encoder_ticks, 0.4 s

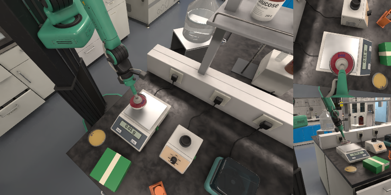R joints 42 8 66 84 1 3 161, 367 -277 127, 23 -21 -95, -42 -90 10, 0. Torso joints 908. Camera 413 -638 742, -1 53 -85, 100 -2 -2
2528,2136,2802,3007,2058,2087,3881,0,908

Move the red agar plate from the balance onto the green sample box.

2659,2207,2766,2931,2040,2112,3896,0,908
